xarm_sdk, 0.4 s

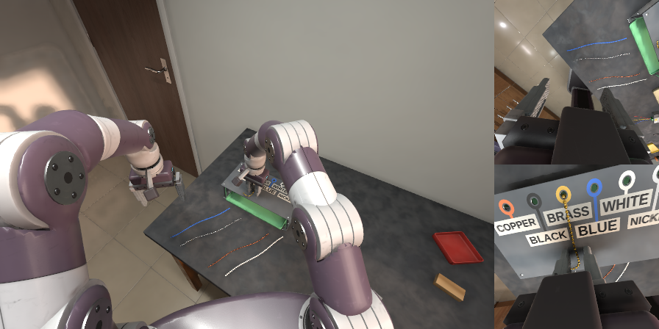R 536 -119 919, -1 0 -100, -66 -75 1, 26. L 420 162 1101, 0 0 -100, 0 -100 0, 94. Base. Camera 22 -12 1635, 67 -11 -74, -16 -99 0
right.set_servo_cartesian([535.9, -119.4, 919.2, 179.7, 0.5, -41.2])
right.set_gripper_position(235)
left.set_servo_cartesian([419.8, 161.9, 1100.7, 180.0, 0.1, 0.0])
left.set_gripper_position(850)
base.move(0.0, 0.0, 0.0)

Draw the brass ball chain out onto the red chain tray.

right.set_servo_cartesian([535.8, -120.1, 919.3, 179.7, 0.5, -41.2])
right.set_gripper_position(0)
left.set_servo_cartesian([420.1, 161.9, 1100.5, 180.0, 0.1, 0.0])
